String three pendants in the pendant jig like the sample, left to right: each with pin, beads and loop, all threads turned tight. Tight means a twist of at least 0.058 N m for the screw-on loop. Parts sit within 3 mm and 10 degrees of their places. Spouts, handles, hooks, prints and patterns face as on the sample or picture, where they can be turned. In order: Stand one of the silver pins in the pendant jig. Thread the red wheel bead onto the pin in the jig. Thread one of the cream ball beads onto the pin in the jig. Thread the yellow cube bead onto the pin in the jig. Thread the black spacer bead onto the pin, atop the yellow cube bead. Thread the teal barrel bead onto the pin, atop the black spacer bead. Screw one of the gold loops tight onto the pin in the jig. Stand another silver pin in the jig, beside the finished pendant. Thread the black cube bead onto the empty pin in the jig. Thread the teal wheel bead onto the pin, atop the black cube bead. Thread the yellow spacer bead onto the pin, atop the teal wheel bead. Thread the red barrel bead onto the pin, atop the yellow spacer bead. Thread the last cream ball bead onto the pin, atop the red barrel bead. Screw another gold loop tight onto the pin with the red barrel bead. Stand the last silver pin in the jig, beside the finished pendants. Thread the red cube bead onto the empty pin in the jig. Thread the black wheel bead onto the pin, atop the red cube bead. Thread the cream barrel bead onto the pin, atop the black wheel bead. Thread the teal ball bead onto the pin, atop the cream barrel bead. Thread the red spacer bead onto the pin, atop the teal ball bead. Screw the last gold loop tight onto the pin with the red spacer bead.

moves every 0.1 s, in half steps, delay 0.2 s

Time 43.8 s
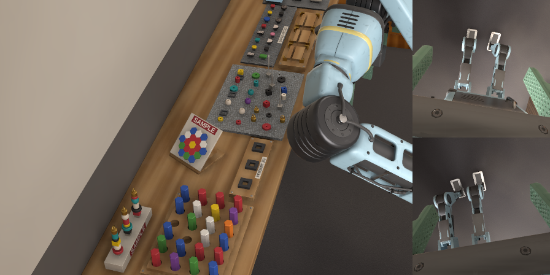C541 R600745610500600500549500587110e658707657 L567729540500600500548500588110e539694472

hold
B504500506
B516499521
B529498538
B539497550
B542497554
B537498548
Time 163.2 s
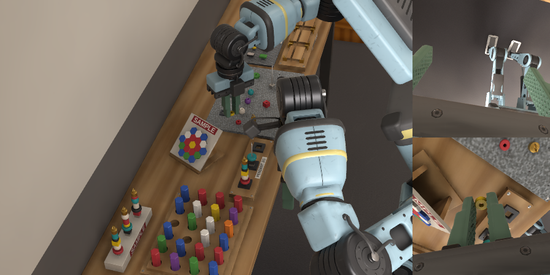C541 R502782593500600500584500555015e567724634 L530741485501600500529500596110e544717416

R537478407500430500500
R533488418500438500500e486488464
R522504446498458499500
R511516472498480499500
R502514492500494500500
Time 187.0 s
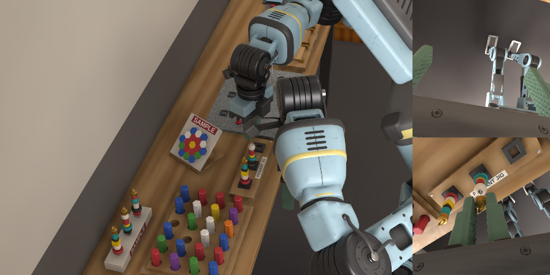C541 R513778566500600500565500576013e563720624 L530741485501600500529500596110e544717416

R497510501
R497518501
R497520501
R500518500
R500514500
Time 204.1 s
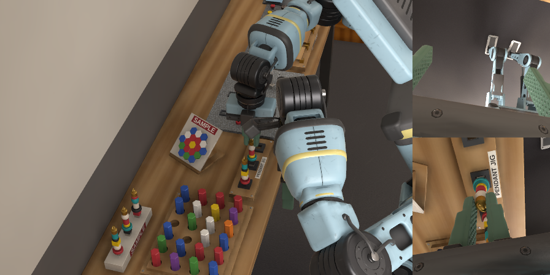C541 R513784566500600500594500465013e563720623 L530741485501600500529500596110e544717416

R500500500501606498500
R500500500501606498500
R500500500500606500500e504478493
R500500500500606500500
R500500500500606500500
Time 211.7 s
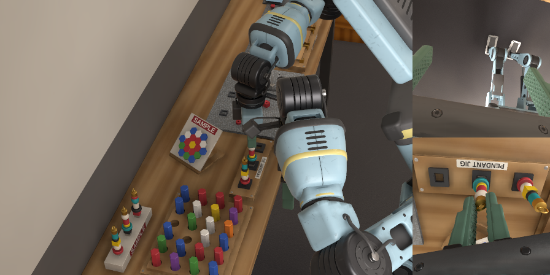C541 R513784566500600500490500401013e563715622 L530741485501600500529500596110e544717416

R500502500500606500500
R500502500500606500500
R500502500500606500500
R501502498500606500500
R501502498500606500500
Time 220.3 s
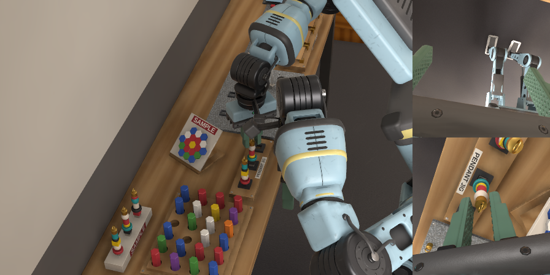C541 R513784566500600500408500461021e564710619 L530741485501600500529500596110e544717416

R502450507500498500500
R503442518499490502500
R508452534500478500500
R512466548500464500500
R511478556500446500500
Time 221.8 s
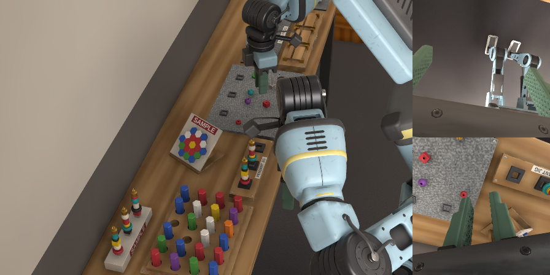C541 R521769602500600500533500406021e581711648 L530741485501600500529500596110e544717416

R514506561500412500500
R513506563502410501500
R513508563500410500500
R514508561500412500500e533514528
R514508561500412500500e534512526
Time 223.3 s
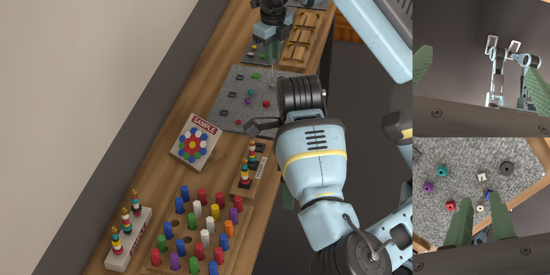C541 R532781648500600500571500571021e605726670 L530741485501600500529500596110e544717416

hold
R500510500
R501522498500498500500
R501540498
R500552500500498500500
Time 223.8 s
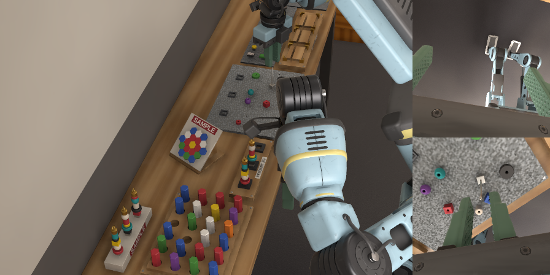C541 R532783648500600500570500571021e605727670 L530741485501600500529500596110e544717416

R500554500500498500500
R500546500e496510499
R500532500 Le500500500
R500518500
hold
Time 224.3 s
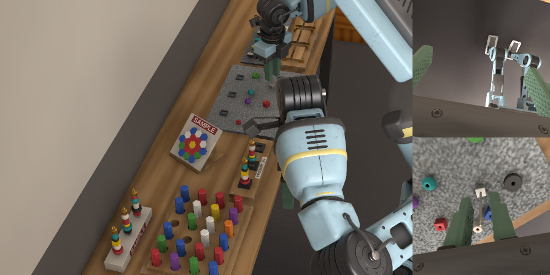C541 R532796648500600500569500572021e604732670 L530741485500600500529500596110e544716416

R498496499
hold
R500502500500500500479
hold
hold
hold
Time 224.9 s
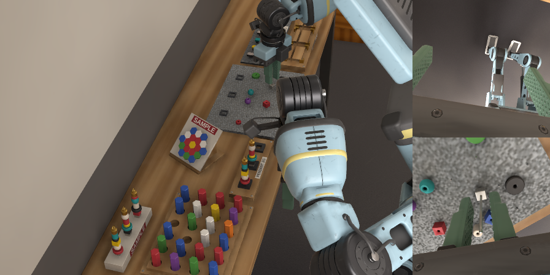C541 R532797648500600500569500572020e604734670 L530741485501600500529500596110e544717416

hold
hold
R500486500e502488501
R498470493e499480497
R493458468500494500500
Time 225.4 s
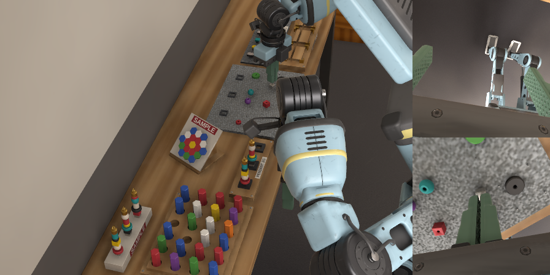C541 R532797648500600500569500572002e604734670 L530741485501600500529500596110e544717416

R486454441500490500500
R483466417501484498500
R478472400500480500500
R479484396500478500500
R478490394500478500500e441486456
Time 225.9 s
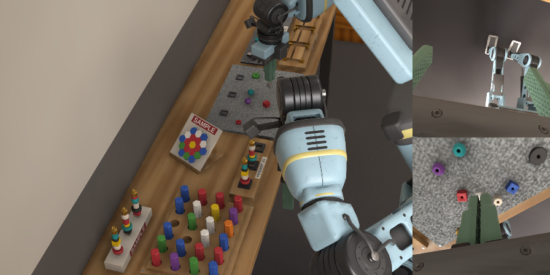C541 R529787634500600500562500579002e599729667 L530741485501600500529500596110e544717416

R478494394500478500500e438484451
R476494393500478500500e438492446
R478500394498478499500e441496443
R480506395498478499500
R479516403499480502500
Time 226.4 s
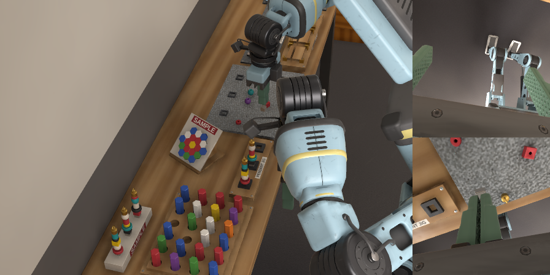C541 R522785604500600501544499590002e582725654 L530741485501600500529500596110e544717416

R482526414499482502500
R488530446
R495528475500496500500
R500516494
hold
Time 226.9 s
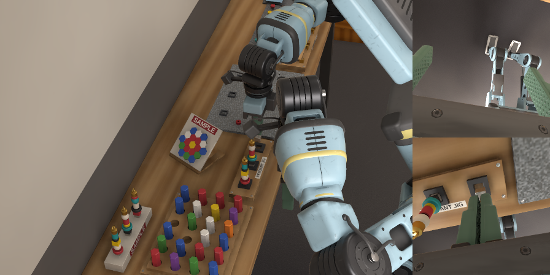C541 R518790583500600501530499595002e569728639 L530741485501600500529500596110e544717416

hold
hold
R500508500
R500516500500498500500
R500518500
R500514500
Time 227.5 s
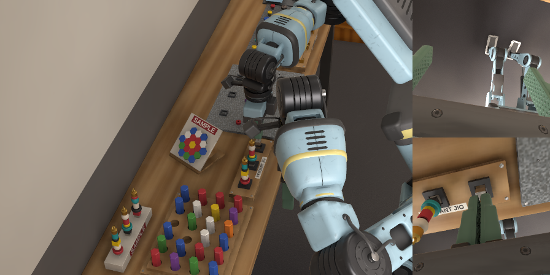C541 R518793583500600500530499596002e568729638 L530741485501600500529500596110e544717416

R500512500
R500512500
hold
R500502500
hold
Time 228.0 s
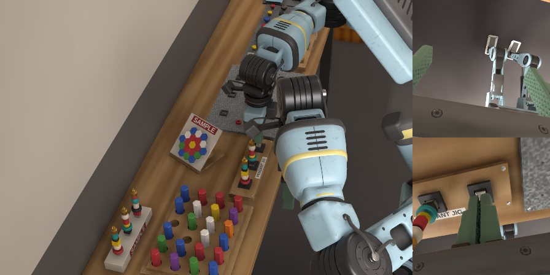C541 R518796583500600501529499596002e568731638 L530741485501600500529500596110e544717416

hold
R500502500500500500512
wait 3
R500492500
R500478500
R500454500
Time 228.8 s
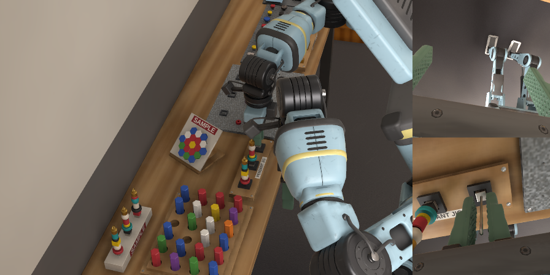C541 R518797583500600501529499596014e568732638 L530741485501600500529500596110e544717416

R500430500
R501424509500502500500e511456506 Le500500500
R503438522500508500500
R508460547500516500510
R515486578498524499500
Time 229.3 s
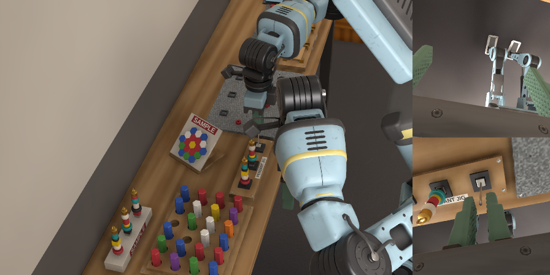C541 R518783583500600500529500596014e570724639 L530741485501600500529500596110e544717416

R519506599500530500500
R519522605500532500500
R517530602500534500500e554512555
R518538600500534500500e552512548
R516546593500532500500
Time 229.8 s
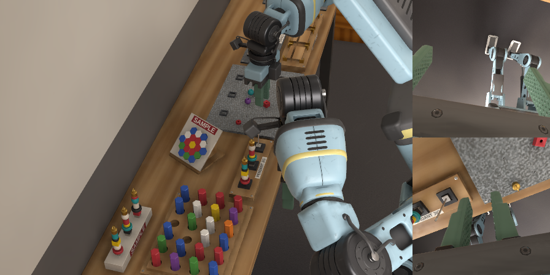C541 R522780604500600500551500586024e581724653 L530741485501600500529500596110e544717416

R513558576500530500500
R509558551500524500500
R506548527501514498500
R501528509
hold
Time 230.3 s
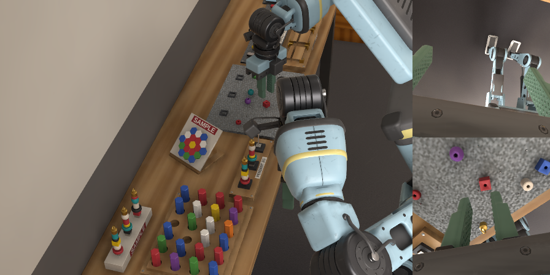C541 R526793627500600499573501568024e593730663 L530741485501600500529500596110e544717416

hold
hold
R500514500
R500526500
R500528500
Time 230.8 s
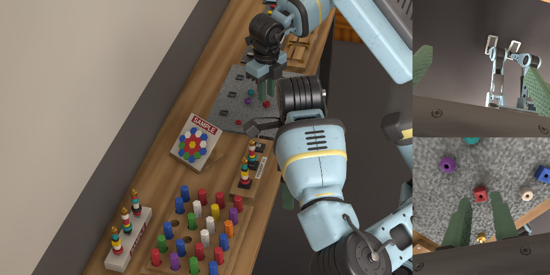C541 R526797628500600500575500567024e593732664 L530741485501600500529500596110e544717416

R500520500
R501512498
hold
hold
R500498500501500503486
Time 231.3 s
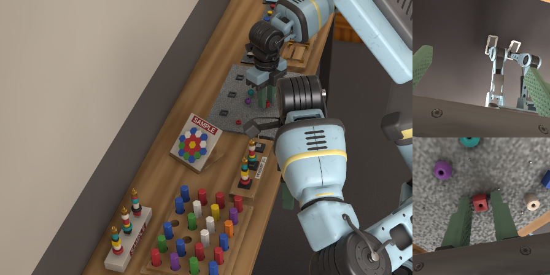C541 R526803628500600500575500567024e592734663 L530741485501600500529500596110e544717416

hold
R499500502500500500500
hold
hold
R500500500500500500495
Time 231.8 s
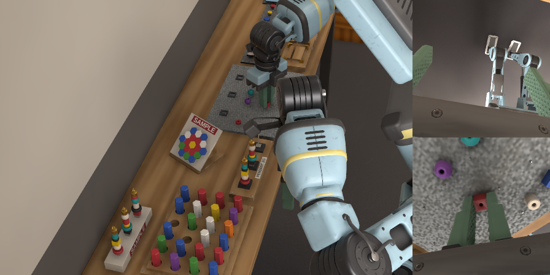C541 R526803628500600500575500567015e592734664 L530741485501600500529500596110e544717416

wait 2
R501488498
R499470496500498500500
R495448482500492500500
R493434462500484500500e484466484 Le500500500
R488432439500476500500e470462476
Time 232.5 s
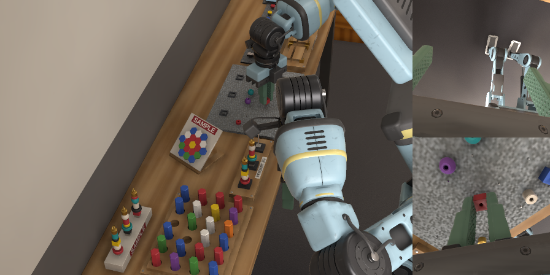C541 R526798627500600500574500568015e593733664 L530741485501600500529500596110e544717416

R485438422501470498500e461466464
R484448413501468498500
R482454406500466500500
R482462406500466500500
R482466406498466499500
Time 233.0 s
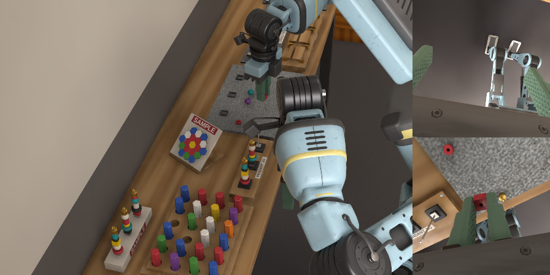C541 R522781608500600500554500584015e584724656 L530741485501600500529500596110e544717416

R484478413498470499500
R487490424499474502500e462492448
R491506449499482502500e476496465
R495516475500492500500
R498514493
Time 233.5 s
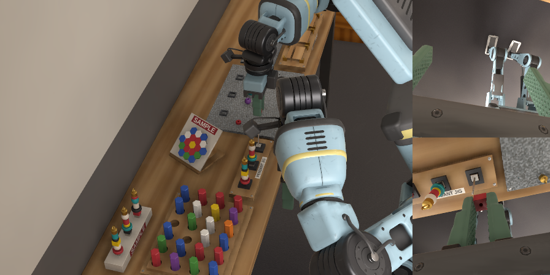C541 R518775584500600500528500596015e571721640 L530741485501600500529500596110e544717416

hold
hold
hold
R500510500
R500520500500498500500
R502524501
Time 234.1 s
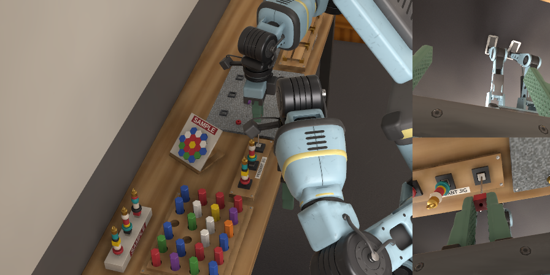C541 R518777583500600500526500597015e570722638 L530741485501600500529500596110e544717416

R500520500
R500520500
R500524500
R500536500
R500548500
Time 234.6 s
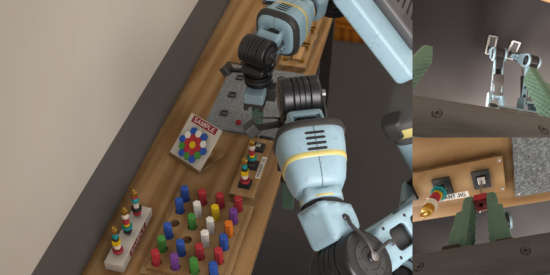C541 R518783583500600500525500597015e569724638 L530741485501600500529500596110e544717416

R500554500
R500550500
R500536500
R500524500
R500512500
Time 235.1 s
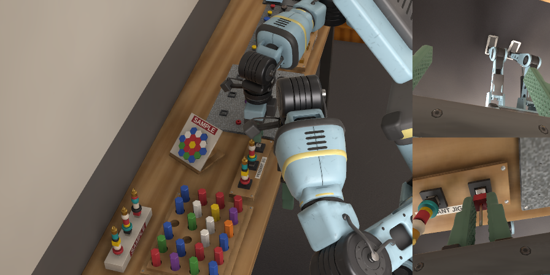C541 R518795583500600500525500597015e568731639 L530741485501600500529500596110e544717416

hold
hold
R498500499500500500510
R498500499500500500508
R500500500
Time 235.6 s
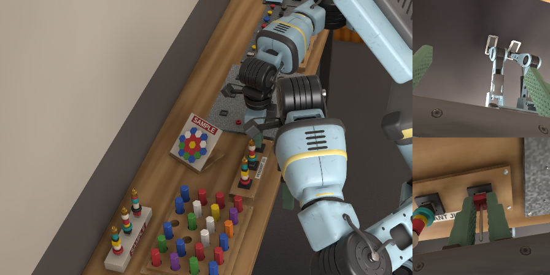C541 R518798583500600500525500597015e568733639 L530741485501600500529500596110e544717416

hold
R500492500
R500480500
R500458500e504472501
R500434500e504460499
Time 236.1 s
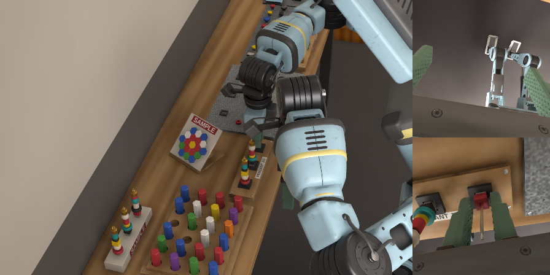C541 R518797583500600500525500597023e568733638 L530741485501600500529500596110e544717416

R501428503e507462504
R504440508e509470505
R508458526500500500511
R515470557
R524486581500502500500
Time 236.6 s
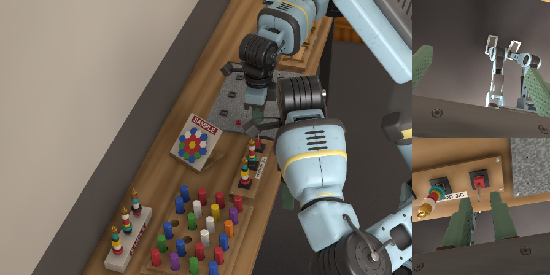C541 R518781584500600500525500597023e570724639 L530741485501600500529500596110e544717416

R528498595
R528506602
R529512600500502500500e561506558
R531514600
R530514602
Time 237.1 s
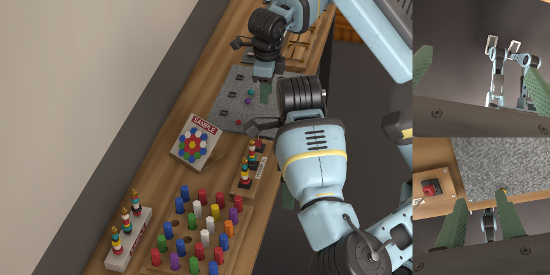C541 R525779608499600500526500596034e583724654 L530741485501600500529500596110e544717416

R531516600501502498500
R529518600
R529524600500502500500e562516535
R529528598e560514530
R525534590e551514523
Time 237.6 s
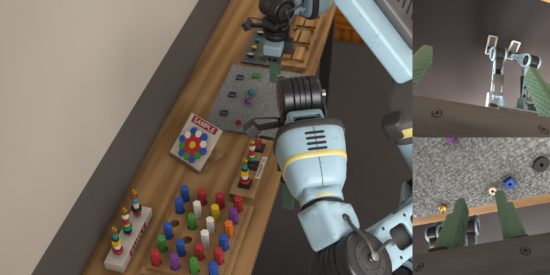C541 R534784636500600500528500596034e600728668 L530741485501600500529500596110e544717416

R523546579
R516546556502502501500
R508540528
R501524509
R501510503
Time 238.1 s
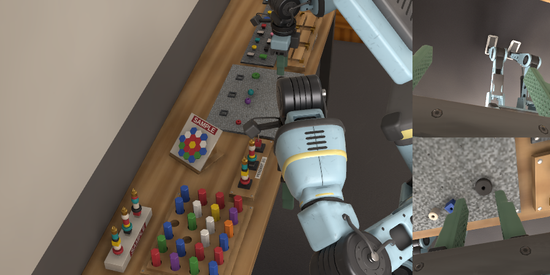C541 R540795656500600500529500596034e613733674 L530741485501600500529500596110e544717416

hold
hold
hold
R499508497
R501516498
R501524498
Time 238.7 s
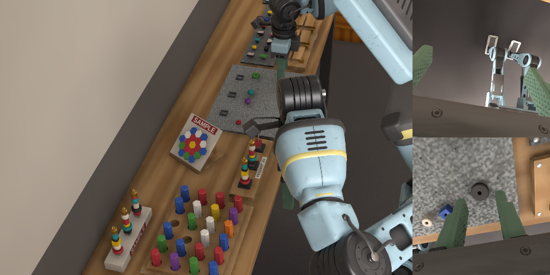C541 R540797656500600500529500596034e614734674 L530741485501600500529500596110e544717416

R500528500
R500524500
R500514500
R500506500
hold
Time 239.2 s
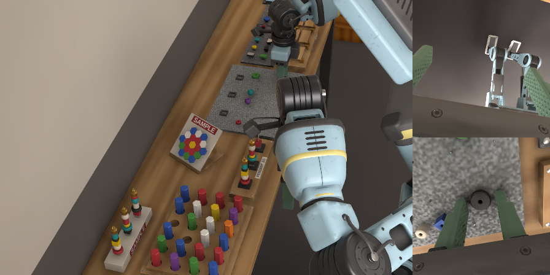C541 R540803656500600500529500596034e613736674 L530741485501600500529500596110e544717416

hold
R500500500498500499485
hold
R500500500500500500500
hold
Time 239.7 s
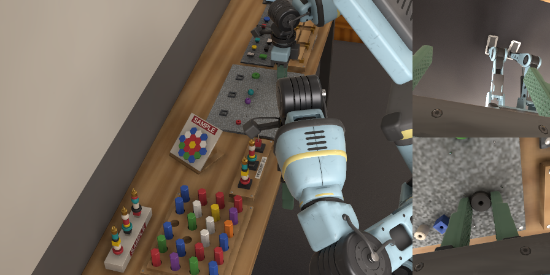C541 R540804656500600500529500596024e613737674 L530741485501600500529500596110e544717416

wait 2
R500486500
R498470493
R492450474
R484436451
R477440427e461466485
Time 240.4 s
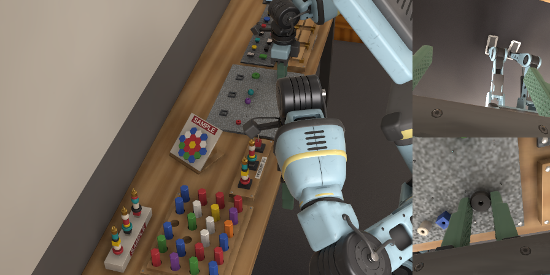C541 R540801656500600500529500596024e613736674 L530741485501600500529500596110e544717416

R472450411
R470460404
R469466402
R469470400
R469472400
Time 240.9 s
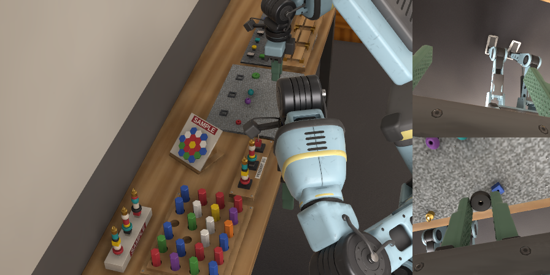C541 R533786635500600500529500596024e602729669 L530741485501600500529500596110e544717416

R469474400e434478449
R469476400e436474444
R468478399
R469482400
R470488404
